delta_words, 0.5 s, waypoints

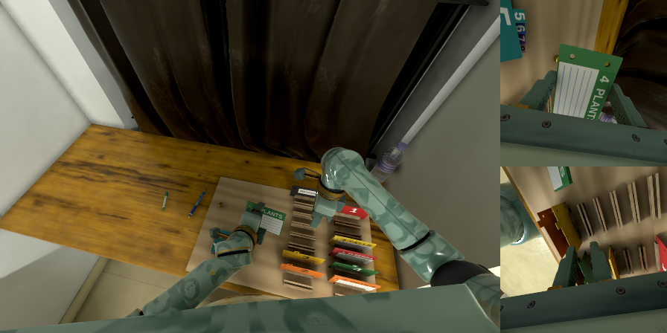R 187 601 259, -9 98 -20, 35 22 91, 20. L 24 651 288, 30 64 71, 22 -77 60, 75. Base. Camera 1540, 0 80 60, 100 0 0

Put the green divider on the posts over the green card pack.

R right 143 down 60 near 102 tipaway 11 ccw 7 tipright 4 L left 57 down 33 near 32 tipnear 32 ccw 5 tipleft 11 close 3
